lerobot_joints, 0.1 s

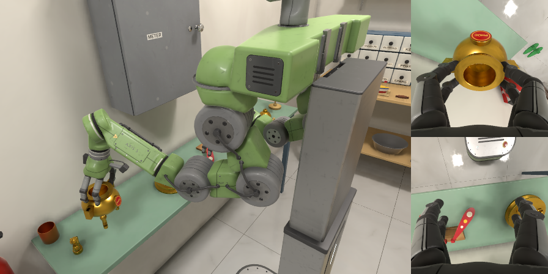R joints 5 -40 86 66 65 -147 -28, 413 -199 135, -1 9 -100, 8 99 9, 126, tips 18 -74 147, 18 74 147, -18 74 147, -18 -74 147. L joints 19 -31 96 55 46 -133 -31, 481 352 219, 22 13 -97, -51 86 0, 71, tips 19 44 147, 18 -43 147, -18 -46 147, -18 46 147. Torso joints 721. Base. Camera -228 631 788, 57 -66 -50, -77 -63 -4
{"right_j1.pos": 4.5, "right_j2.pos": -40.4, "right_j3.pos": 86.2, "right_j4.pos": 65.7, "right_j5.pos": 65.3, "right_j6.pos": -147.1, "right_j7.pos": -28.3, "right_grip.pos": 100, "right_thumb_x.pos": 18.4, "right_thumb_y.pos": -73.9, "right_thumb_z.pos": 146.6, "right_index_x.pos": 18.4, "right_index_y.pos": 73.7, "right_index_z.pos": 146.7, "right_middle_x.pos": -18.4, "right_middle_y.pos": 73.7, "right_middle_z.pos": 146.7, "right_ring_x.pos": -18.4, "right_ring_y.pos": -73.8, "right_ring_z.pos": 146.7, "left_j1.pos": 19.4, "left_j2.pos": -31.2, "left_j3.pos": 95.8, "left_j4.pos": 55.1, "left_j5.pos": 45.7, "left_j6.pos": -132.5, "left_j7.pos": -31.4, "left_grip.pos": 56, "left_thumb_x.pos": 18.7, "left_thumb_y.pos": 43.7, "left_thumb_z.pos": 146.5, "left_index_x.pos": 18.4, "left_index_y.pos": -43.2, "left_index_z.pos": 146.5, "left_middle_x.pos": -18.4, "left_middle_y.pos": -46.2, "left_middle_z.pos": 146.7, "left_ring_x.pos": -18.4, "left_ring_y.pos": 46.0, "left_ring_z.pos": 146.6, "t1.pos": 720.9, "forward.pos": 0.0, "left.pos": 0.0, "turn_left.pos": 0.0}

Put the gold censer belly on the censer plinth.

{"right_j1.pos": 4.6, "right_j2.pos": -40.4, "right_j3.pos": 86.1, "right_j4.pos": 65.9, "right_j5.pos": 65.3, "right_j6.pos": -147.0, "right_j7.pos": -28.5, "right_grip.pos": 100, "right_thumb_x.pos": 18.4, "right_thumb_y.pos": -73.8, "right_thumb_z.pos": 146.7, "right_index_x.pos": 18.4, "right_index_y.pos": 73.6, "right_index_z.pos": 146.7, "right_middle_x.pos": -18.4, "right_middle_y.pos": 73.6, "right_middle_z.pos": 146.7, "right_ring_x.pos": -18.4, "right_ring_y.pos": -73.6, "right_ring_z.pos": 146.7, "left_j1.pos": 12.5, "left_j2.pos": -31.8, "left_j3.pos": 95.8, "left_j4.pos": 55.1, "left_j5.pos": 46.8, "left_j6.pos": -132.3, "left_j7.pos": -33.6, "left_grip.pos": 45, "left_thumb_x.pos": 18.4, "left_thumb_y.pos": 19.9, "left_thumb_z.pos": 142.7, "left_index_x.pos": 18.4, "left_index_y.pos": -2.7, "left_index_z.pos": 136.2, "left_middle_x.pos": -18.4, "left_middle_y.pos": -2.2, "left_middle_z.pos": 135.6, "left_ring_x.pos": -18.4, "left_ring_y.pos": 2.9, "left_ring_z.pos": 135.6, "t1.pos": 721.3, "forward.pos": -0.2, "left.pos": 0.2, "turn_left.pos": 0.0}
